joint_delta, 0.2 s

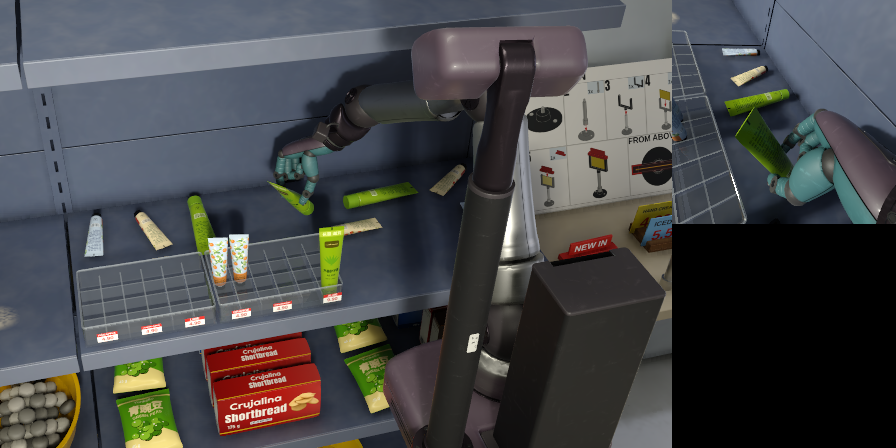R joints -2 29 13 93 37 39 -49, 549 219 954, -21 19 -96, 75 66 -3, 17, tips 15 23 124, 16 65 125, 7 45 63, -10 42 56, -22 42 51. Torso joints 610. Base. Camera -769 578 1967, 74 -25 -62, -29 -96 4

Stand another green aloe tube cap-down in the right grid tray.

R651544585483599753364485t500510498i502490497m500500500r499501499l500500500 B500500500
